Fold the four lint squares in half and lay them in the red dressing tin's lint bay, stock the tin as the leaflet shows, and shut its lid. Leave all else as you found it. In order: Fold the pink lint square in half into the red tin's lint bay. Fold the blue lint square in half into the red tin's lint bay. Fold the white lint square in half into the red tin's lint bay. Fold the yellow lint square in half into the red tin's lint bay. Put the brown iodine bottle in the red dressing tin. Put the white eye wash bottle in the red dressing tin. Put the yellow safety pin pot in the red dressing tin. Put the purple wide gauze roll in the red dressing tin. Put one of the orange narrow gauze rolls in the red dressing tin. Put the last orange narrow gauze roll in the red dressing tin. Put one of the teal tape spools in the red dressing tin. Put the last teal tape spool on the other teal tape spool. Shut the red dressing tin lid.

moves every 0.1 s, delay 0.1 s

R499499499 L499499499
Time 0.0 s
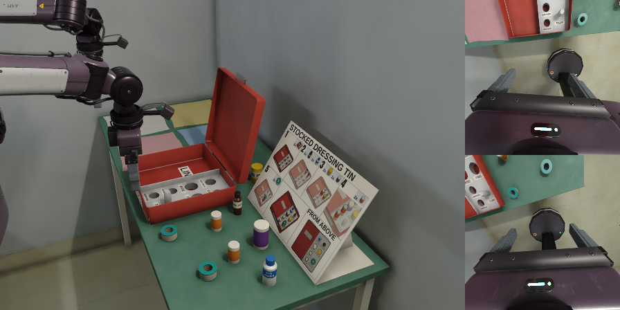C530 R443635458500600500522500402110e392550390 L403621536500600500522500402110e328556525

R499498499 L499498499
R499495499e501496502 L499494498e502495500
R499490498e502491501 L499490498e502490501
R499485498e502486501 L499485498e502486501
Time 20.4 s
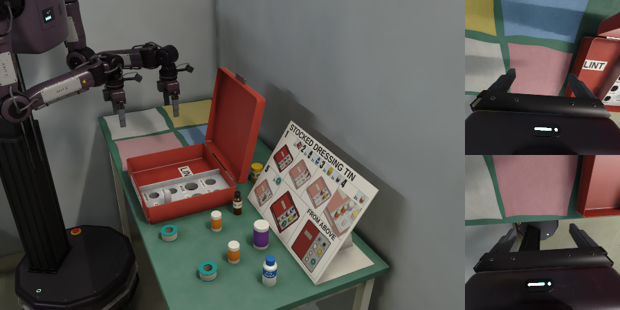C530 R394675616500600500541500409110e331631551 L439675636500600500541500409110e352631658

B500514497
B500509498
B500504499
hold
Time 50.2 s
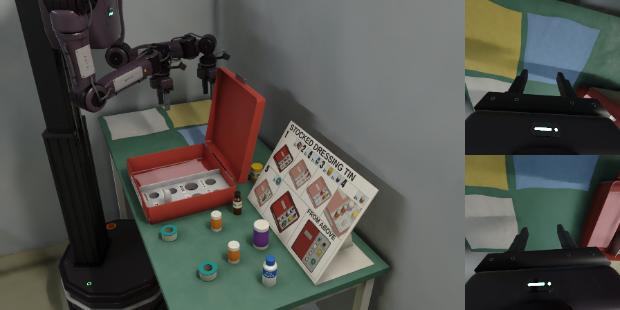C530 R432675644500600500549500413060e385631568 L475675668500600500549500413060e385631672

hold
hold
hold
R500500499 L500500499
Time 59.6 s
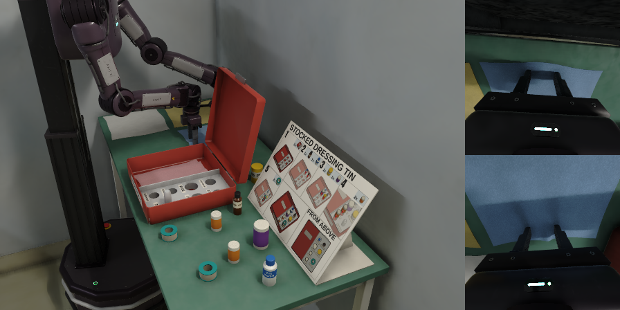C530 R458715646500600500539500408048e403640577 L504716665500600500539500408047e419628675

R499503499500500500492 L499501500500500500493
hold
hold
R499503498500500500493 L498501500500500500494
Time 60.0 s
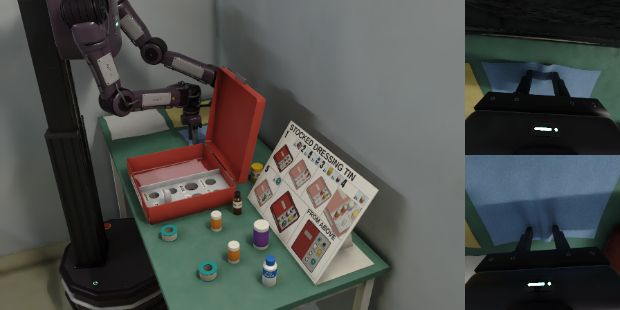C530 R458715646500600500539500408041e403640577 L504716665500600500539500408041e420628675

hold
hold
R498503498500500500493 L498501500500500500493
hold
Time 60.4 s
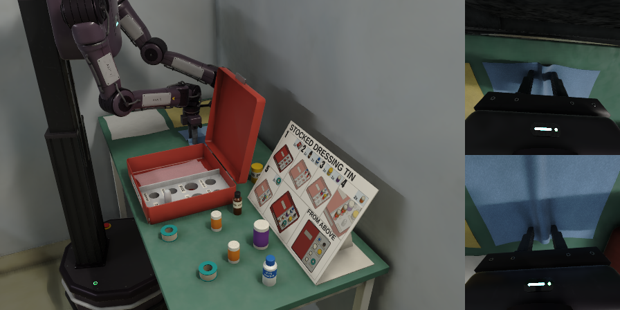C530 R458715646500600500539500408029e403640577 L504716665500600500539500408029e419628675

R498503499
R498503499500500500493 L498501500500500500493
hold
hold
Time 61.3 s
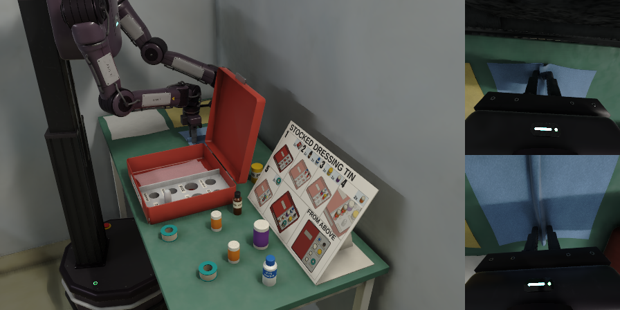C530 R458715646500600500539500408018e403640577 L504716665500600500539500408017e420628675

hold
hold
hold
R499503498500500500494 L498502500500499500494
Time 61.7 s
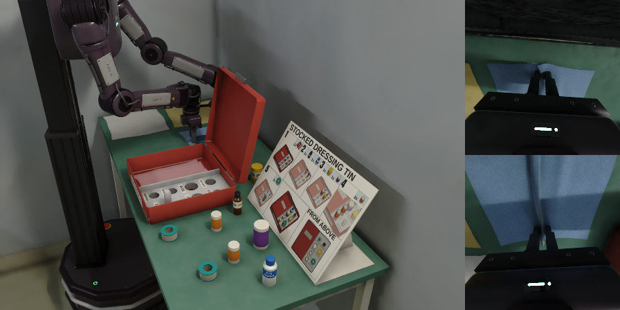C530 R458715646500600500539500408012e403640577 L504716665500600500538500408011e420628675

R499503499500500500494 L498502500500499500494
hold
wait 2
L498502501500500501490
hold
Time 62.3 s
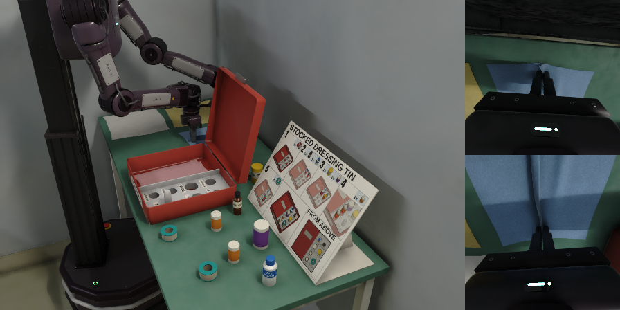C530 R458715646500600500539500408003e403640577 L504716665501600500539500408004e420628674

hold
hold
hold
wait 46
R498500498 L498499500
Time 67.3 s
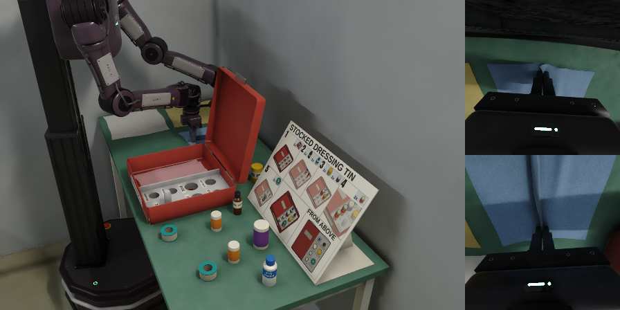C530 R458715646500600500539500408003e403640577 L504716665500600500539500408002e420628674

R498494498e502491500 L498492500e501491501
R499485499e503482501 L498483500e502481501
R499478500500500500500e502478502 L498478500e502477500
R498480499e502479503 L497480500e503477499
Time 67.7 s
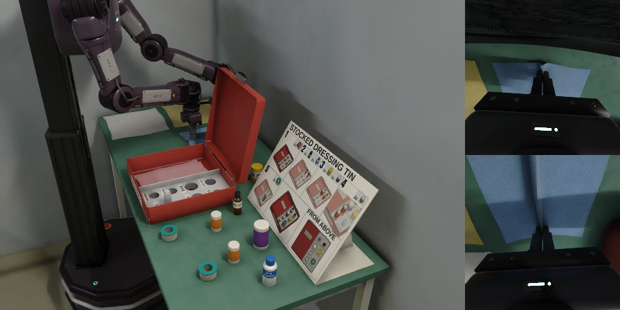C530 R458710646500600500539500408003e403634576 L504710666500600500539500408002e419622675

R499486500e502484502 L499485499e505481499
Re502493502 Le505490500
hold
hold
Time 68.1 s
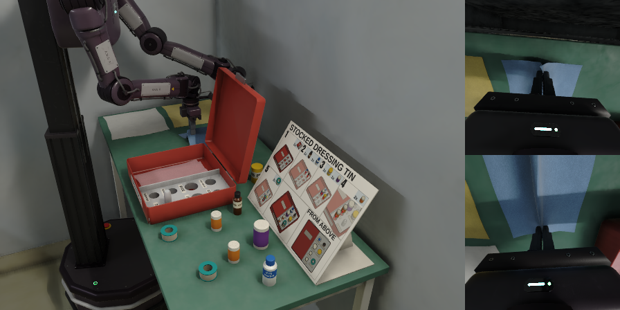C530 R458706646500600500539500408003e403630577 L504707665500600500539500408002e420618675

hold
R498499499
R498498499 L498498500
R499495499 L498494500
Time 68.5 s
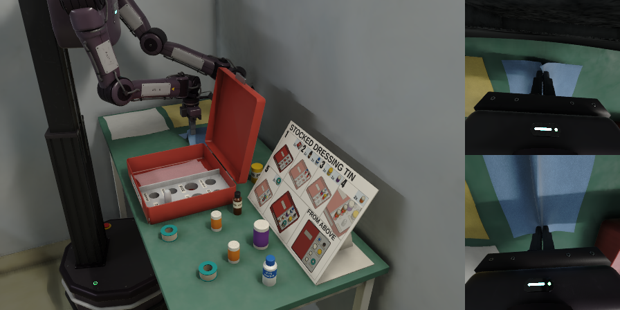C530 R458706646500600500539500408003e403630576 L504706665500600500539500408002e419618675

R500491499 L499489500
R500486499 L499485500
R499483499 L498483499
R499482500 L498482499
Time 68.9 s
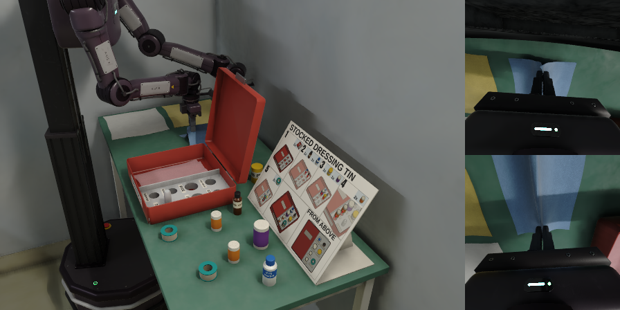C530 R458701646500600500539500408003e402630576 L503701666500600500539500408002e417620675

R499482500 L499481499
R499482500 L499482500
R498481500 L498481500
R495478500500498500500 L494477502500499500500
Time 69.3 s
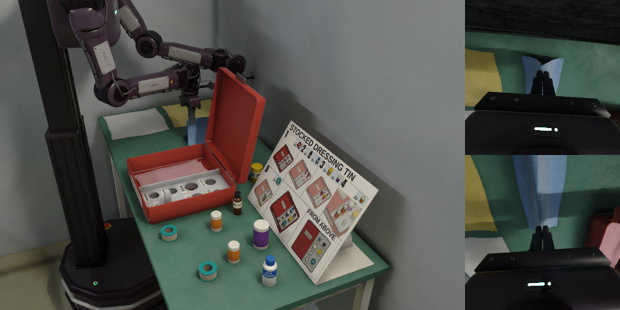C530 R457692646500600500539500408003e400631576 L503692666500600500539500408002e414621675

R491476500500497500500 L488475505500497500500
R486476500500496500500 L483476507500496500500
R483477500500495500500 L479477509500495500500
R481478501500494500500 L476478510500494500500
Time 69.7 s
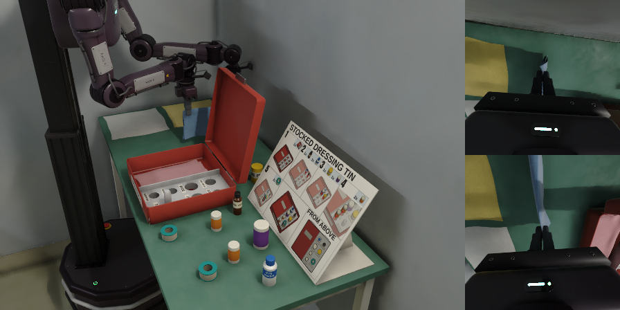C530 R452682646500600501545500410003e396631575 L497682669500600500544499410002e406626676

R479480501499493500500 L473480511500493501500
R478482501499492500500 L471482513501492501500
R477485501500492500500 L470485513501492500500
R479488501500493500500 L471488512500493500500
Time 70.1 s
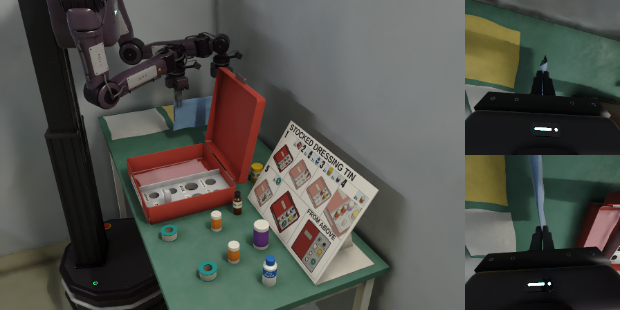C530 R443674647500600500555500416003e392631573 L484674675501600500554500416002e394630677

R481491501500494500500 L475491510500493501500
R486494501500495501500 L481495507500495501500
R491497501500497501500 L487497504500497500500
R495499500 L494498502
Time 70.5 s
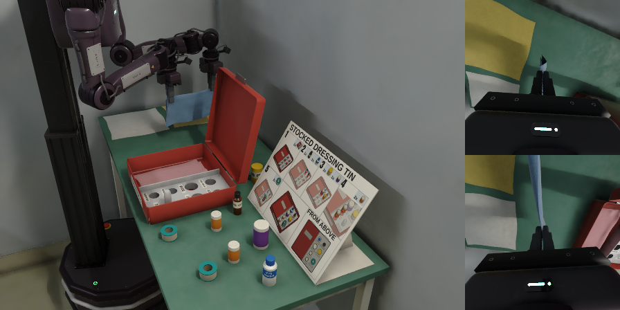C530 R437671648500600500561500421003e389631573 L476671678500600500561500420002e386631678

R498500499500499500500
hold
hold
hold
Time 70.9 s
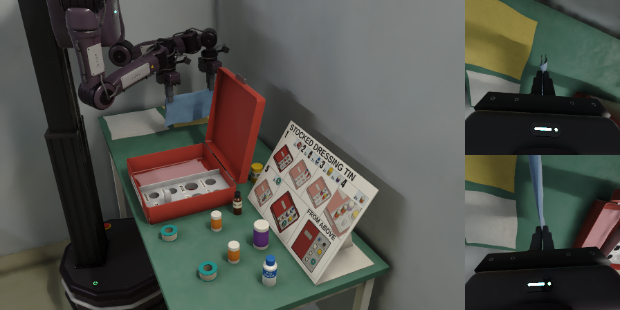C530 R436671648500600500561500421003e389631572 L476671678500600500561500421002e386631678

hold
R498499499
L498499499
hold
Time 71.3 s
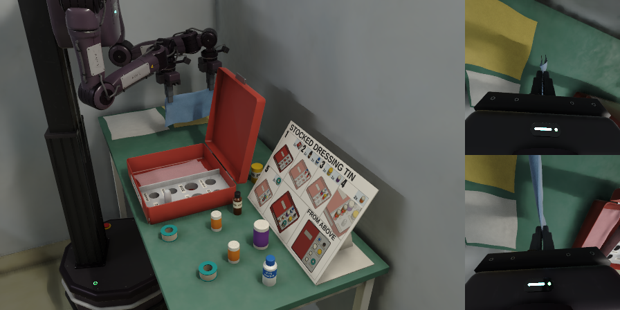C530 R436671648500600500561500421003e389631572 L475671678500600500561500421002e386631678

hold
R499500499
hold
hold
hold
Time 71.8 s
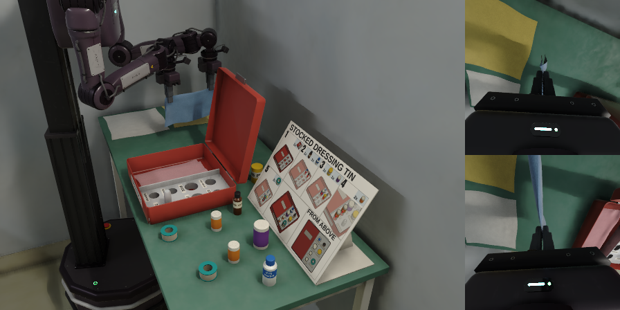C530 R436671648500600500561500421003e389631572 L475671678500600500561500421002e386631678

hold
B495495495
B484486485
B473476474
B464469466
